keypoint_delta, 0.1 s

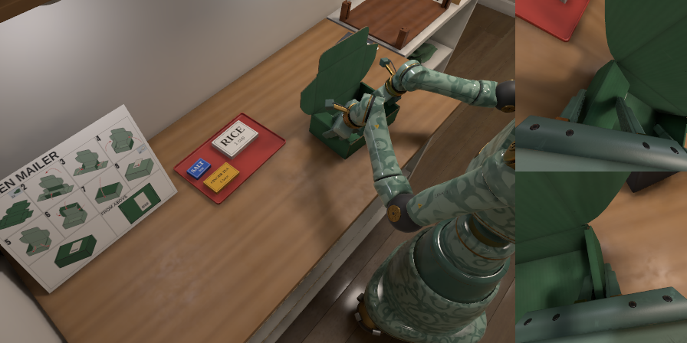R 388 965 998, -34 86 37, 75 1 66, 13. L 230 920 839, -32 83 47, 52 -26 81, 55. Base. Camera 989, 0 81 59, 100 0 0

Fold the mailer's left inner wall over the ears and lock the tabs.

R501506499499499504499499504 L495514508499520471493493501 B500500500
